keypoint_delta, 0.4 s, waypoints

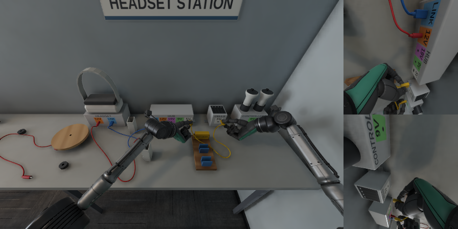R 252 439 435, -84 10 54, 7 99 -8, 0, tips 16 36 124, 17 55 125, 7 44 66, -10 42 59, -22 40 53. L 86 434 425, 79 5 61, 5 -100 1, 0, tips 16 -37 124, 16 -56 125, 6 -45 63, -10 -43 56, -22 -42 51. Base. Head 0 35. Camera 521, 0 66 75, 100 0 0

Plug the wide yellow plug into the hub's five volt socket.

R500539506500501501500501501t501505498i500496499m500500500r500500501l500500500 L501540504498500503498500503t502485495i502513495m500500500r500500500l500500500
